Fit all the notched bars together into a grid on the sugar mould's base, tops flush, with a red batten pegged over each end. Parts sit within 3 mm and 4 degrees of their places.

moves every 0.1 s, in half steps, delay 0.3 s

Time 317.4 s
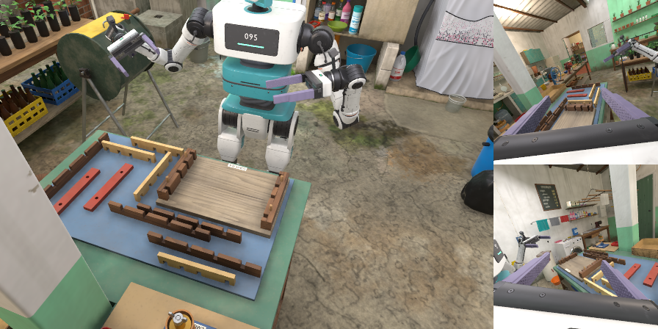C543 R409633533558507419423539449128e417675624 L521629478402514487490519598128e603683524

hold
B503500504
B510500516
B519501531
R500502494 L501502496 B527501545
B534501556
R501500498 B539502564
B541503568
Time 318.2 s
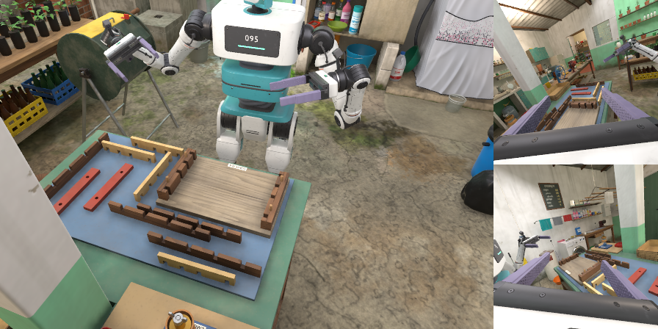C543 R411633520563507423427539444128e414675614 L526629473403514481483519597128e605683524

B541503569
L502500501 B539502565
B535502558
B530502549
B522501536
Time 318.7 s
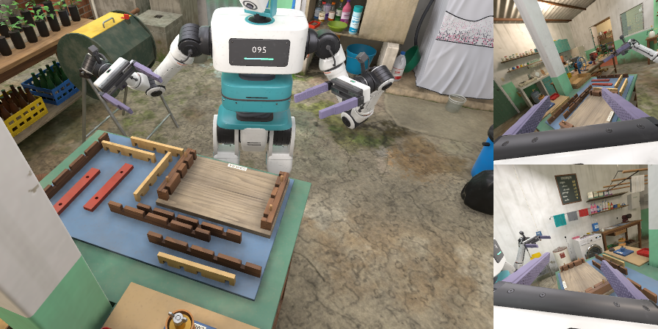C543 R426633473581507441444539427128e405675567 L550629457411514457460519590128e613683527

B513500521
L497498503 B504500508
R495498505 L496498501
hold
hold
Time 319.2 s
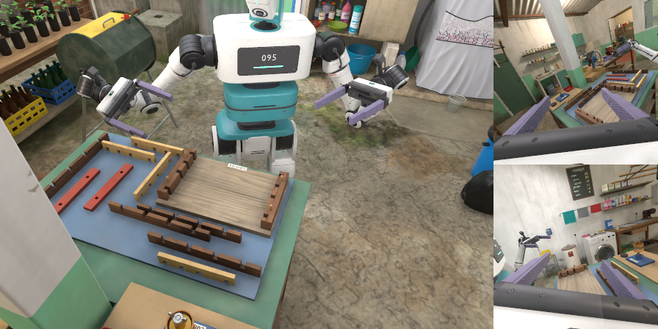C543 R440634449588507454455539420128e406675534 L565629451418514445447519583128e617683529

hold
hold
R512514482501498504500
R529530461504496509460
R547542444508492523460
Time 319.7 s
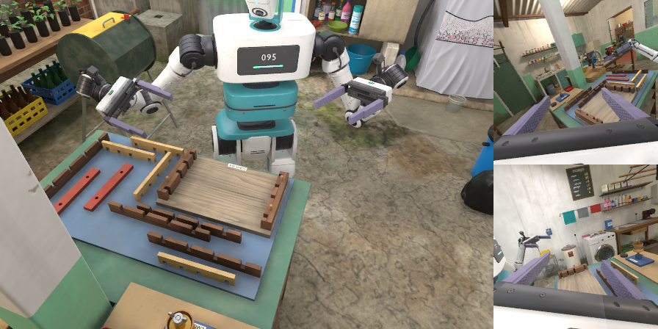C543 R440633450588507453454539420128e406675535 L564629451418514445447519583128e617683529

R561550432513486534460
R566552429514482544500
R561552432513482548460
R543542449511486541460
R526532464506492530460
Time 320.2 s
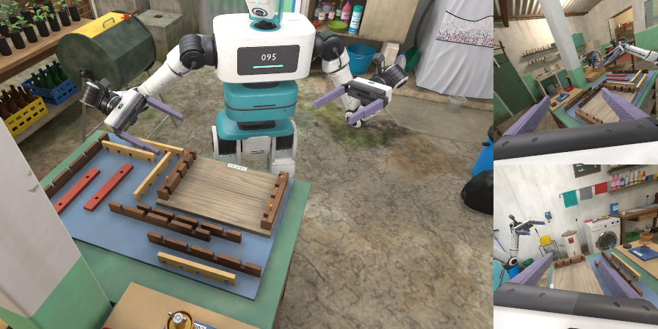C543 R451644436589528463455536418102e399669526 L564629451418514445447519583128e617683529

R521526470502492524465
R521524472504492524500e481416451
R518522473504494524500e492434453
R510522477501494520500e503464456
R508520477501494518500e514498453
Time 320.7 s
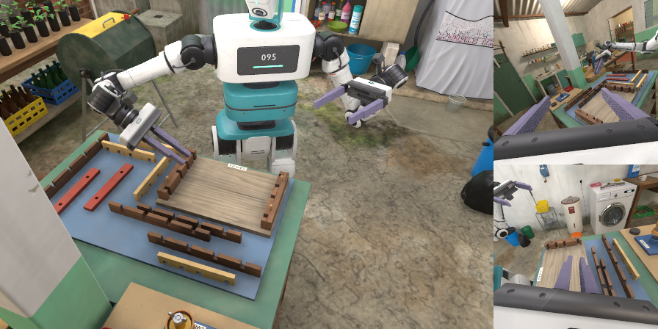C543 R462654424578558477455527415017e386644507 L564629451418514445447519583128e617683529

R508522477501494520500
R511522479501492520500
R510526477500490523500
R504540470499488533500
R499556463499484544500
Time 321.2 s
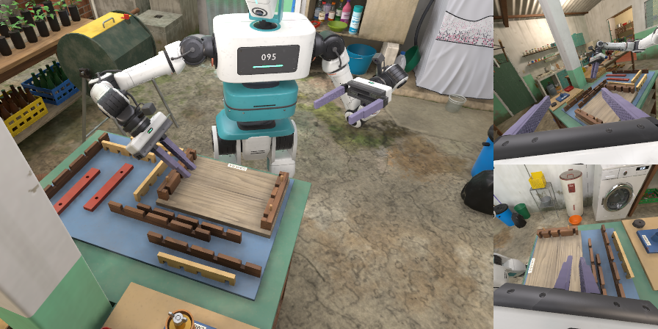C543 R465660418566573483456520412017e388637493 L564629451418514445447519583128e617683529

R484568463498482548500
R471574468497484542500
R476574471497490528500
R487568474497496513500
R495554483
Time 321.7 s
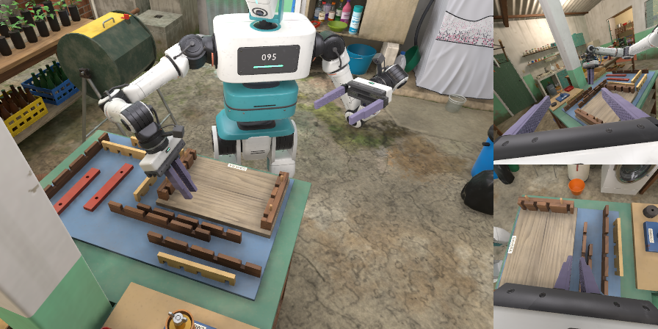C543 R464675409538592491465505406017e400642475 L564629451418514445447519583128e617683529

R500540494
R502520499
hold
hold
hold
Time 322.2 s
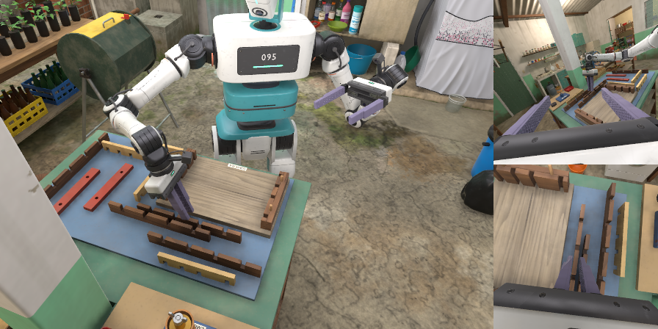C543 R461690404529595491468500405017e404645472 L564629451418514445447519583128e617683529

R500502500
R500508500
R500514500
R498516501
R501514502
R500516500
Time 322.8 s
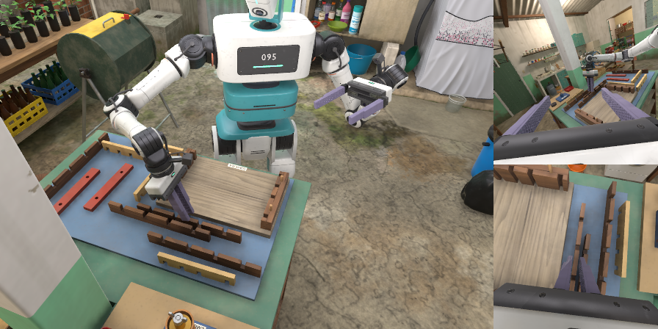C543 R461690404529595490468500405017e404646473 L564629451418514445447519583128e617683529

R500522500
R500532500500500500500
R501542502
R501548502
R501552502506500500483
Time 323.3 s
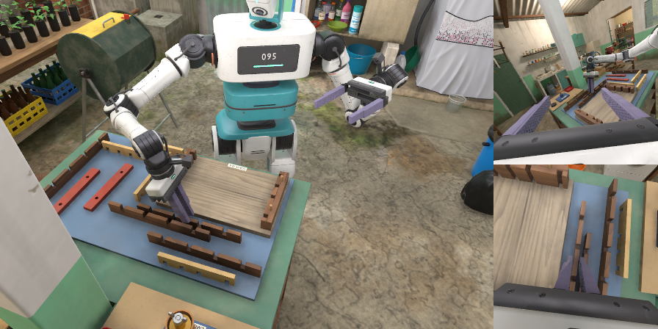C543 R461693404529595488468499405017e403646474 L564629451418514445447519583128e617683529

R501554502
hold
hold
hold
hold
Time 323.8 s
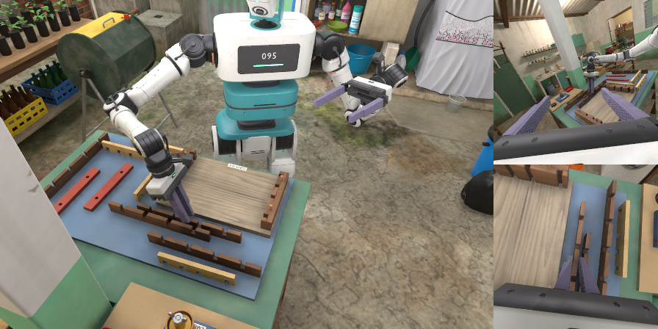C543 R461693404529595485468495406016e402647475 L565629452418514445447519583128e617683529

hold
hold
R501530510513500501510
R501512510513500501508
R500506506
R499502502506500498500
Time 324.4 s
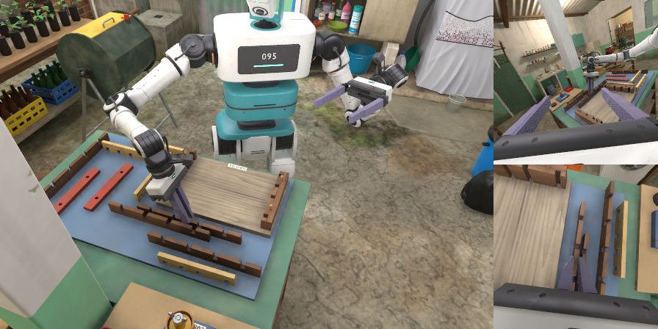C543 R461693403529594485467495406011e402647475 L565629452418514445447519583128e617683529

hold
R498500501
R501494502
R500488500
R500486500
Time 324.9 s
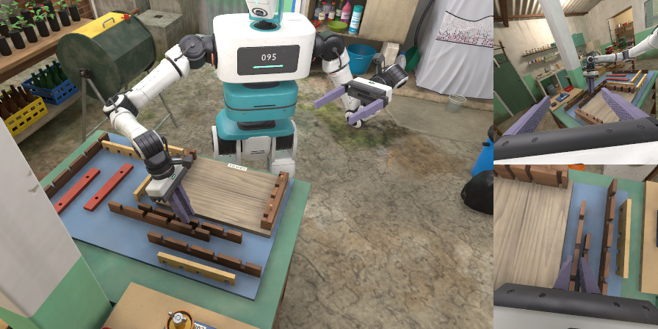C543 R461693404529595489467499406019e403646474 L564629451418514445447519583128e617683529

R500486500
R500488500
hold
R500498500
hold
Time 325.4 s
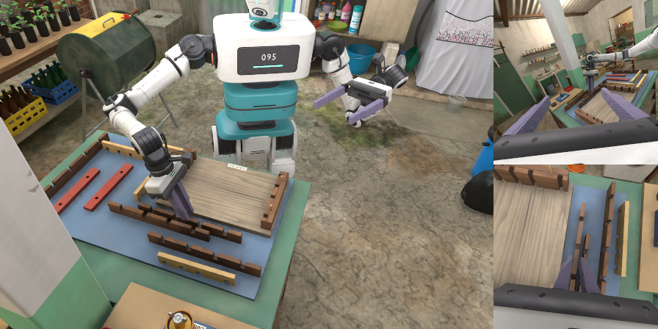C543 R461690404529595490467500406019e403645473 L564629451418514445447519583128e617683529

hold
hold
R502504499
R504508501
R504510501
R502512501
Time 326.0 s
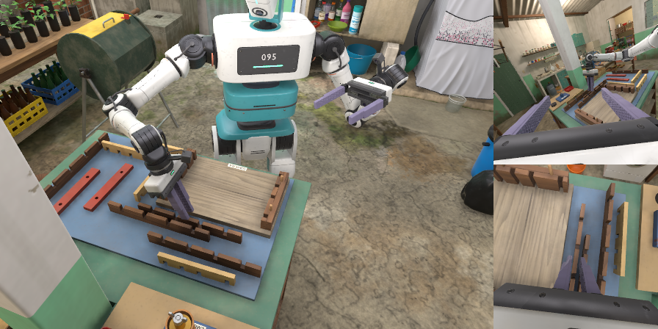C543 R461689404529595490467500406019e403645473 L564629451418514445447519583128e617683529

R502512499
R500510500
R500510500
R500510500
R500510500
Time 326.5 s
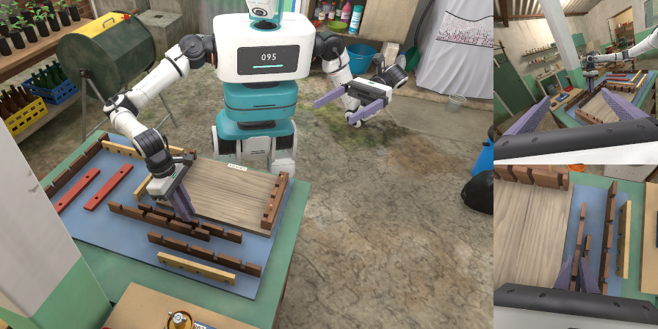C543 R462692405529595490467500406019e403646473 L564629451418514445447519583128e617683529

R500510500
R500510500
R500512500
R500512500
R500510500
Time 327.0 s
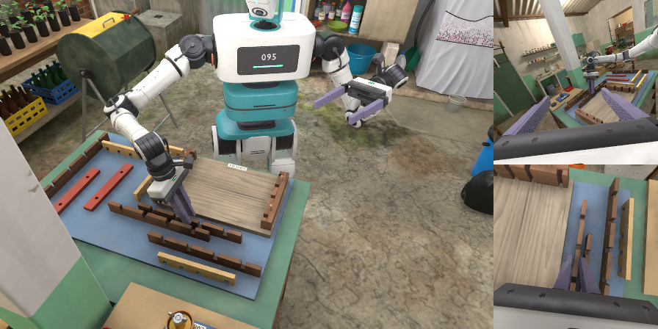C543 R462695405529595490467500405019e403647474 L564629451418514445447519583128e617683529

R500510500
R500512500
R500512500
R500510500
R500510500
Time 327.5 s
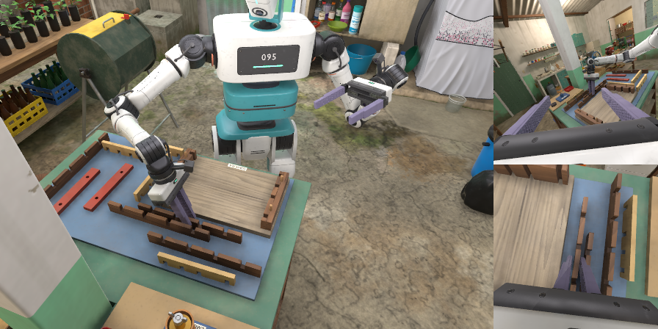C543 R462698405529595490467500405019e403648475 L564629451418514445447519583128e617683529

hold
hold
R499500498500500500481
hold
R500500500
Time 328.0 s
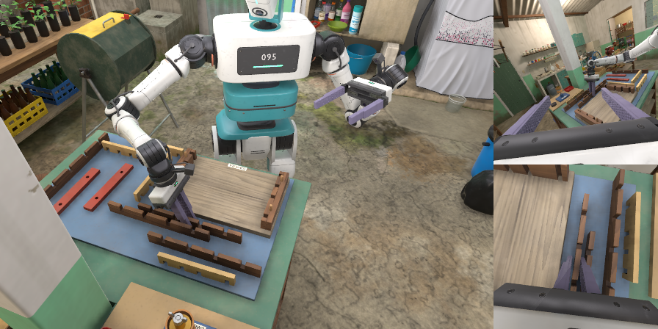C543 R462700405529595490467500406019e403649475 L564629451418514445447519583128e617683529

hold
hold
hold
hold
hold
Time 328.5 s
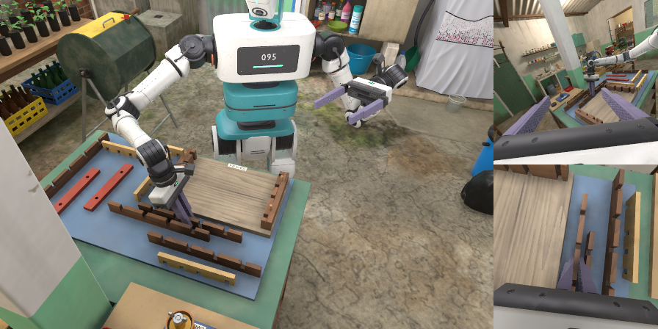C543 R462700405529595490467500406011e404649475 L564629451418514445447519583128e617683529

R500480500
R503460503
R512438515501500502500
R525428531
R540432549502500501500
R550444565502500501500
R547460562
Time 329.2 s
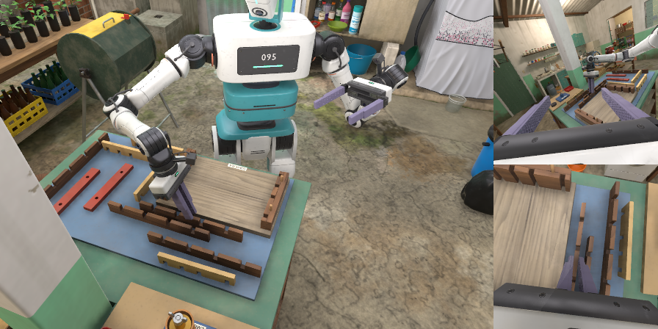C543 R464690407529595489467499406012e403646474 L564629451418514445447519583128e617683529

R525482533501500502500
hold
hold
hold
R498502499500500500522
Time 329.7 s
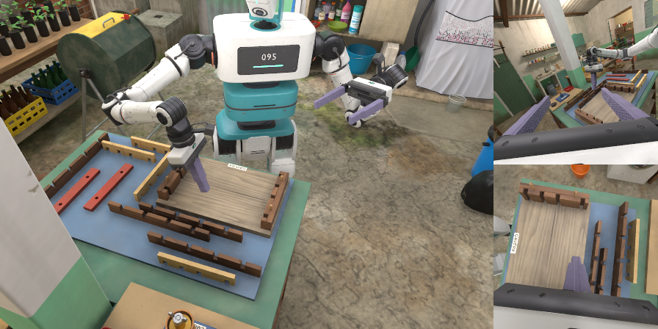C543 R473679419527596490467499406000e403643472 L564629451418514445447519583128e617683529

R488512485
R473526468499500498500
R461538452
R454544444499500498500
R463536454499500498500
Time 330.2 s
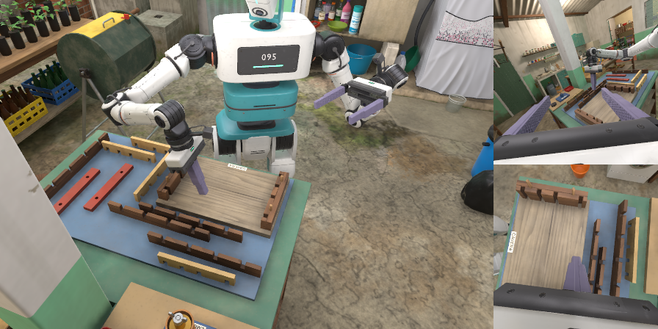C543 R471681417527596490467499406001e403643472 L564629451418514445447519583128e617683529

R475524469499500498500
R488512485
hold
hold
hold
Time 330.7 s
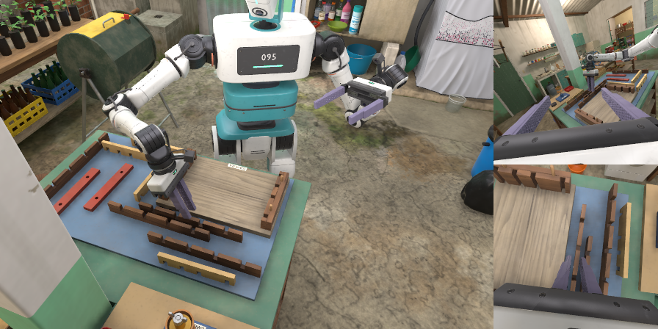C543 R462690405529595490467501406022e403645473 L564629451418514445447519583128e617683529

hold
R500510500
R500520500
R502530499
R502536499
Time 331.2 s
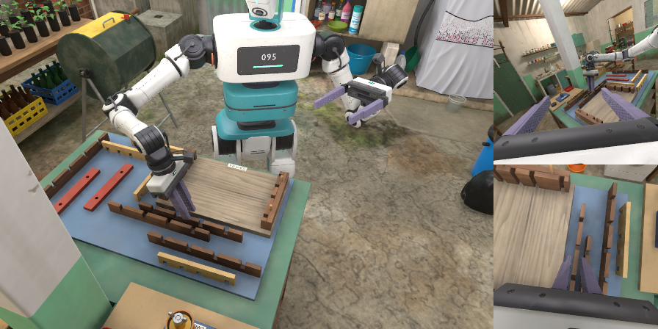C543 R462690405529595490467500406022e403645473 L564629451418514445447519583128e617683529

R500536500
R500528500
R500514500
R500504500
hold
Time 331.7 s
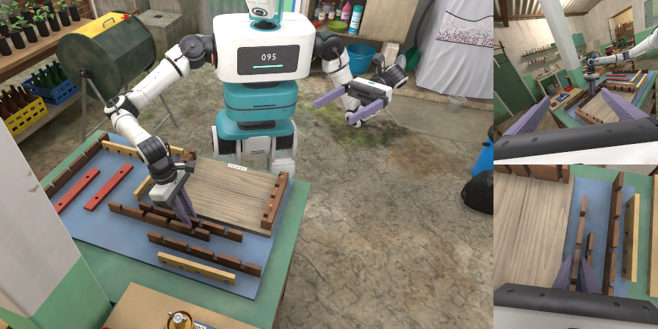C543 R462699405529595490467500406022e403648475 L564629451418514445447519583128e617683529

R500500500500502500478
hold
hold
hold
hold
hold
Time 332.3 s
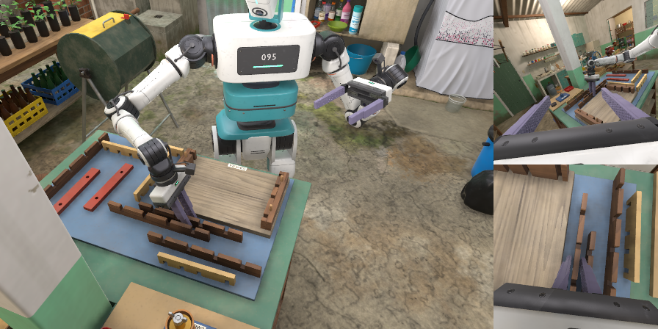C543 R462700405529595490466500406022e403648475 L564629451418514445447519583128e617683529

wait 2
R501480502
R503460503
R512440513
R522428529
R538428548501498502500
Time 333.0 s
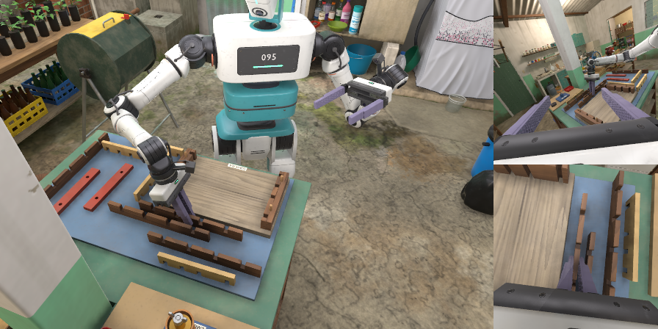C543 R462697405529595490466500406011e403648475 L564629451418514445447519583128e617683529

R550440563501498504500
R558454572503500503500
R561464575
R559474573502498501500
R555484568502498501500e514490482
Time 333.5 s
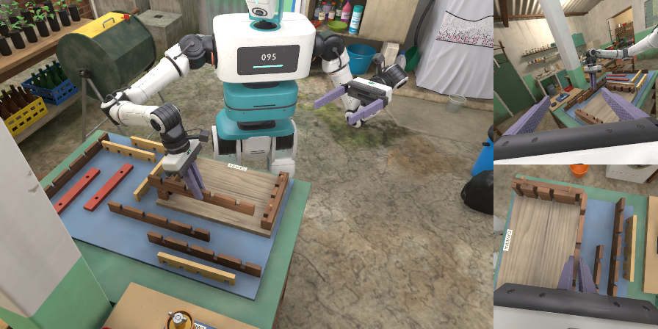C543 R472680418527596489467499406011e403643473 L564629451418514445447519583128e617683529

R543502553e506492490
R528520534
R512530515
R503530505
R500518500
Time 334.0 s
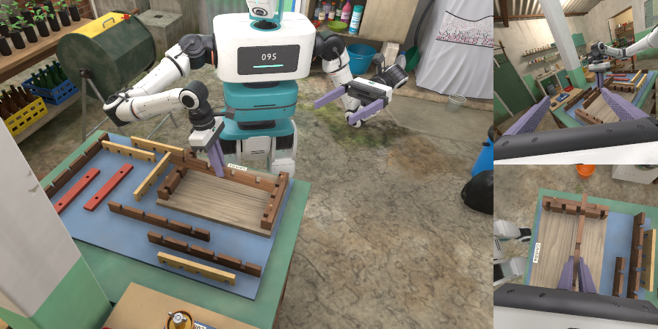C543 R485675434525596490467499406011e406642469 L564629451418514445447519583128e617683529

hold
R500500500
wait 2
R500508500501500502500
R500514500
R500518500
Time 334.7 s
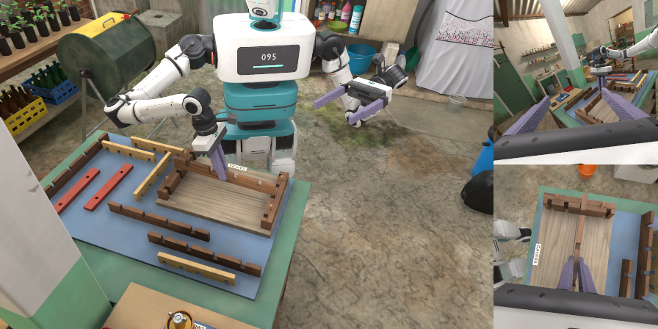C543 R487681436526596491467500406011e405644470 L564629451418514445447519583128e617683529

R500518500
R502512499499500498500
R506508498
R503506497499500496500
R502506499
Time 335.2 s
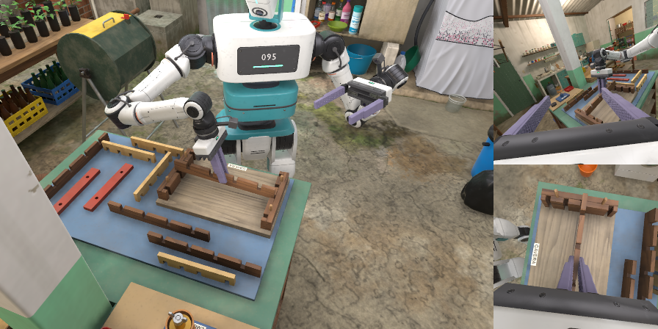C543 R487685436525596491467500406011e406645471 L564629451418514445447519583128e617683529

R500506500497500497500
R500512500497500497500
R498520501499500498500
R498526501
R500528500
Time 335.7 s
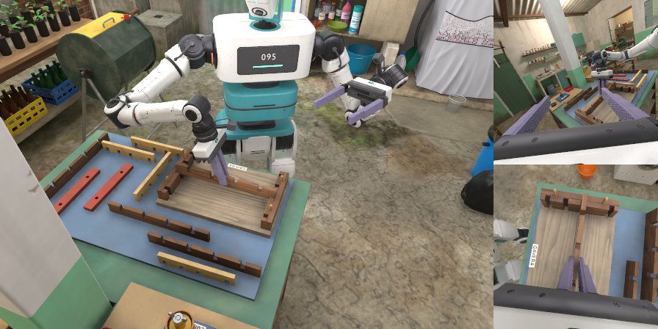C543 R487687436528596490467500406011e404646473 L564629451418514445447519583128e617683529

R500524500
R500518500
R498512501
R498506501
hold
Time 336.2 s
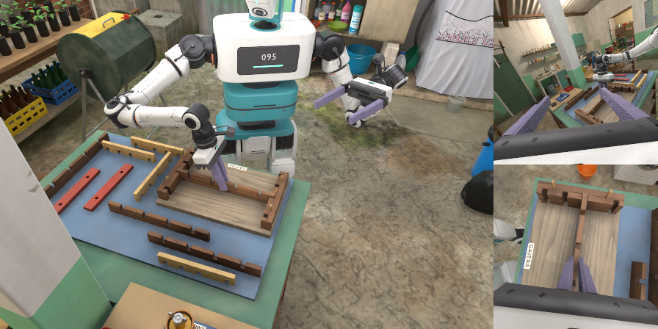C543 R487693436529595490467500406011e403648476 L564629451418514445447519583128e617683529

hold
R500500500500500500500
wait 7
R500500500500500500510
hold
hold
hold
hold
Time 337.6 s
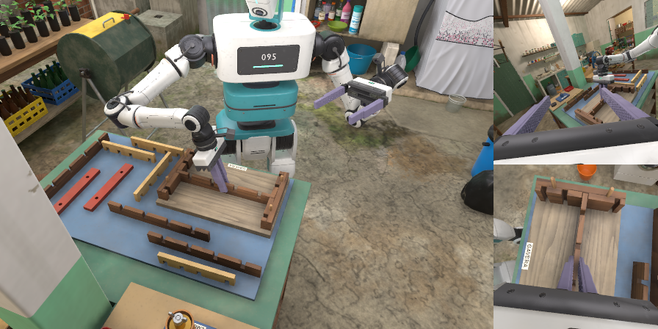C543 R487695436529595490467500406011e403649476 L564629451418514445447519583128e617683529

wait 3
R500476500
R500454500
R498448492
R494452479500500500505
R488464447
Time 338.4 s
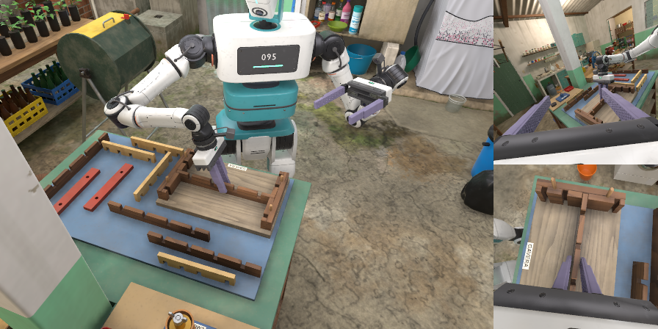C543 R487693436529595490467500406021e403648476 L564629451418514445447519583128e617683529

R484478415499500498500
R479490396
R477498388499500496500
R476502384
R476504384497500497500
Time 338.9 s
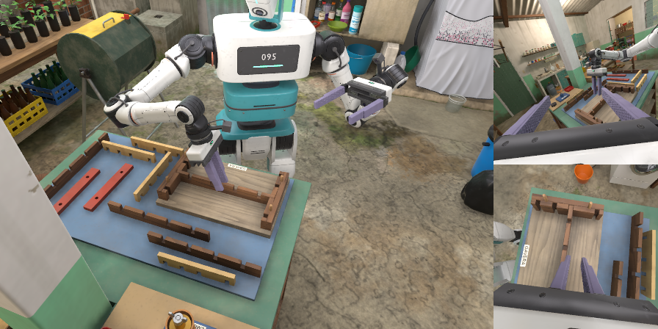C543 R485682425530595490467500406026e406644470 L564629451418514445447519583128e617683529

R476508384497500497500
R475512389495502497500
R479518406
R484522430
R491528459
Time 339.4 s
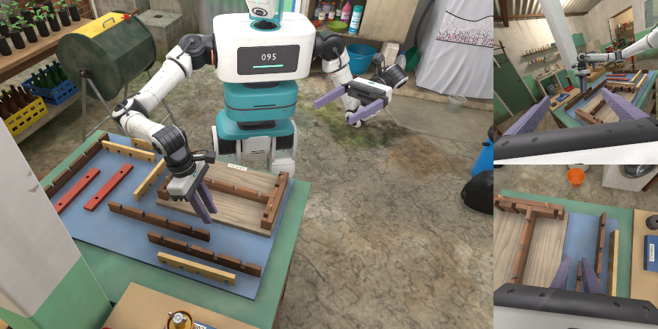C543 R478682393533594490468502405026e417642460 L564629451418514445447519583128e617683529

R496534485
R499524496498500501500
hold
hold
hold
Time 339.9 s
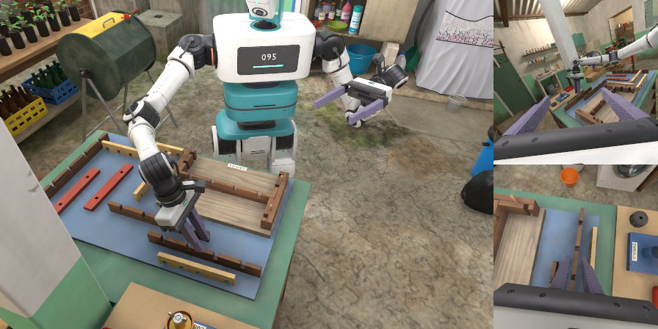C543 R475689378534593489467501406026e426640454 L564629451418514445447519583128e617683529

hold
R500510500
R500520500
R500532500
R500538500
R500536500
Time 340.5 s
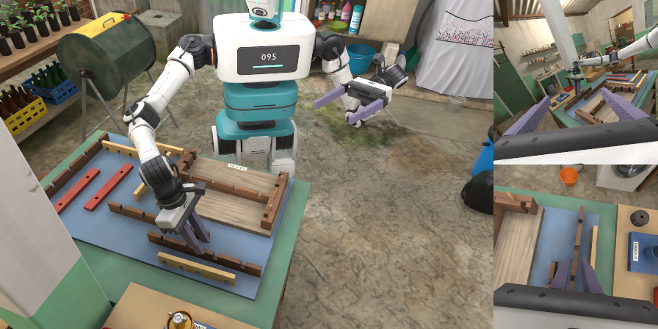C543 R475690377534593488467500406026e425641455 L564629451418514445447519583128e617683529

R500526500
R500514500
hold
hold
R500500500500500500474
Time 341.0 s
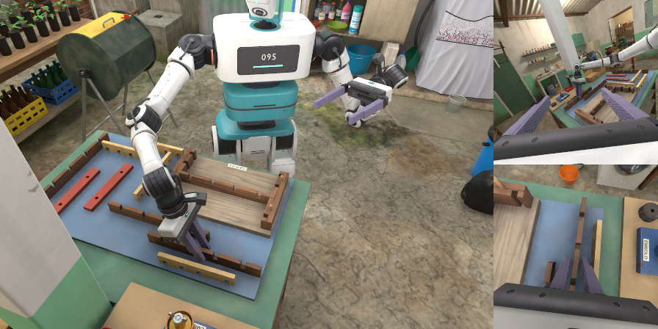C543 R475699378534593488467500406026e426644456 L564629451418514445447519583128e617683529

hold
hold
hold
hold
hold
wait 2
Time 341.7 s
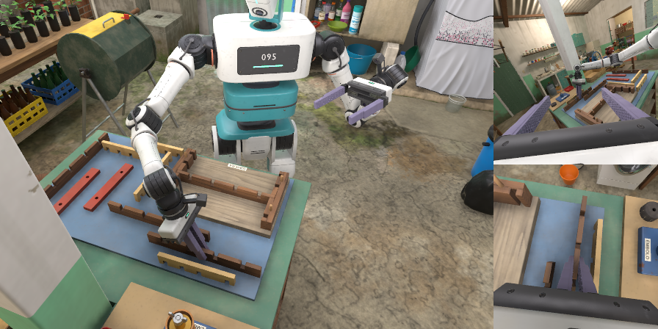C543 R475700378534593488467500406011e426644456 L564629451418514445447519583128e617683529

R502478506
R503456518
R506440546501500502500
R509432574
R512434592502500501500
R514442602503498503500e456498530
R515448604503498503500
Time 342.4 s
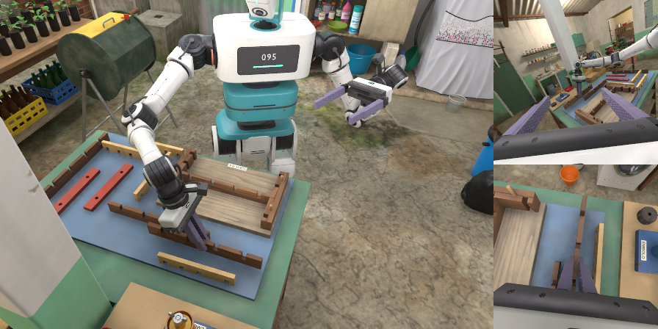C543 R475692382533594488467499406011e421643457 L564629451418514445447519583128e617683529

R514458600505500503500
R511480582
R510504560
R506524531
R503532510
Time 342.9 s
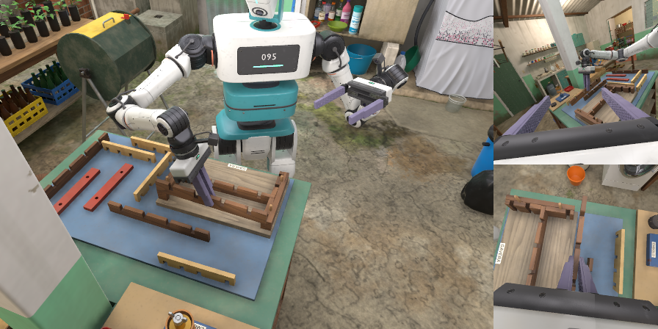C543 R479676409530595488467498406011e409641466 L564629451418514445448519583128e617683529

R501522502
hold
hold
hold
R500506500
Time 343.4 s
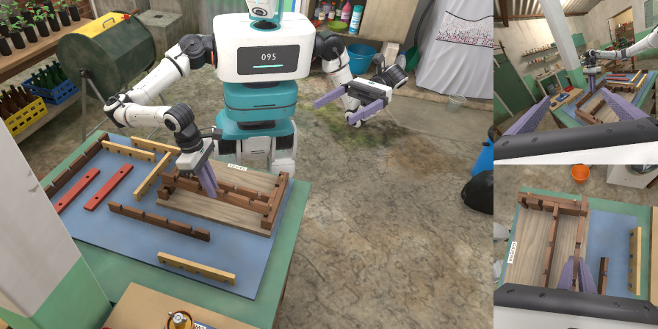C543 R480681417530595490467500406011e406643469 L564629451418514445447519583128e617683529

R500516500500498500500
R500520500
R500518500
R502514499
R506508498499500498500
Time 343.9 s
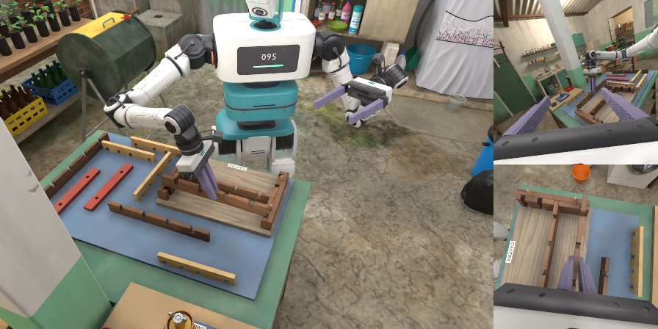C543 R480683417530595490468500405011e406644470 L564629451418514445447519583128e617683529

R506504498499500496500
R502504499499500496500
R500508500497500497500
R500512500497500497500
R498520501499500498500
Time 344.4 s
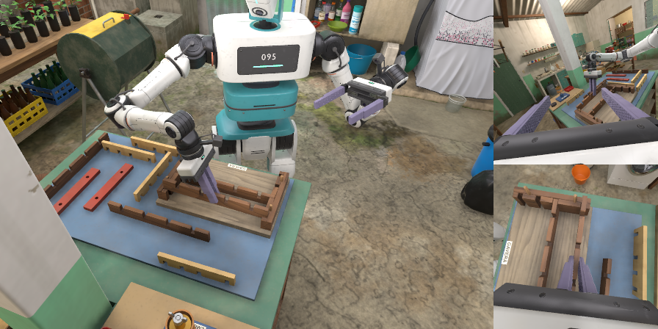C543 R481686417531594489467500405011e405645471 L564629451418514445447519583128e617683529

R498528501
R498528501
R500524500
R500518500
R500512500
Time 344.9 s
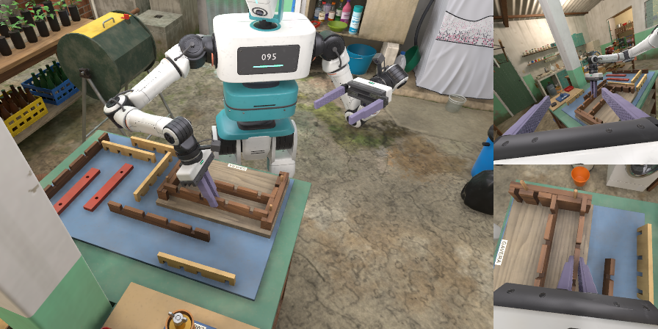C543 R480692417533594488467500405011e404646474 L564629451418514445447519583128e617683529

hold
hold
hold
R500500500500500500500
hold
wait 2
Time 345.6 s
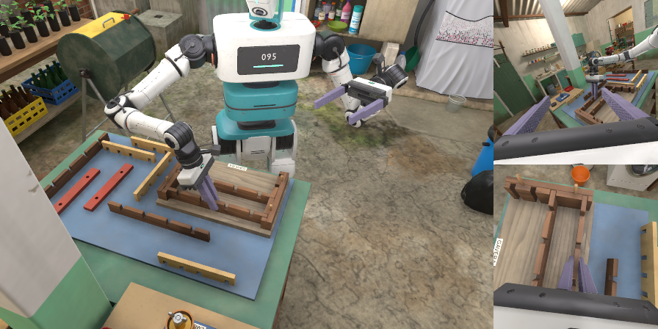C543 R481695417534593488467500405011e404648475 L564629451418514445447519583128e617683529

R500500500500500500510
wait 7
R500478500
R498456499
R491448498
R481452497502500499505
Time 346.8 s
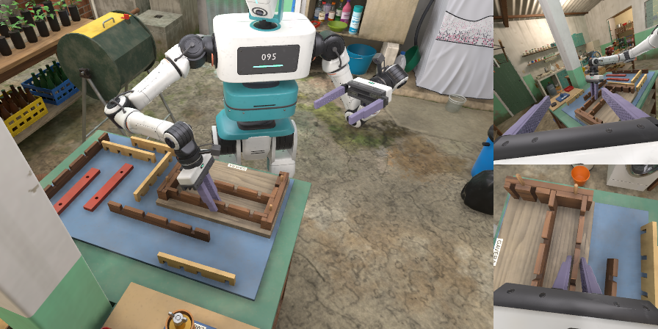C543 R481695417534593488467500405021e403648475 L564629451418514445447519583128e617683529

R451464486501500502500
R422478477501500504500
R404492474503500503500
R393500472501500504500
R391508473501502504500
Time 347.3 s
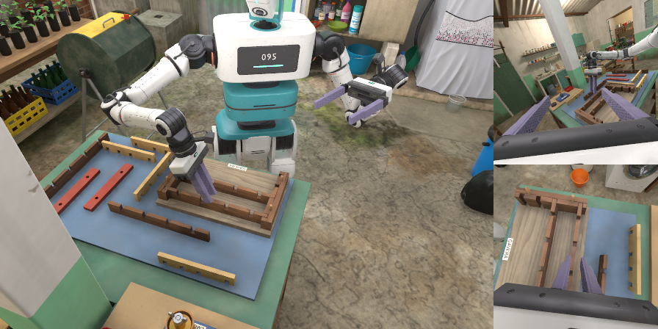C543 R475683415533594488467500405026e401642474 L564629451418514445447519583128e617683529

R395512472501502504500
R415516477501500504500
R438522483
R466530490
R489532497
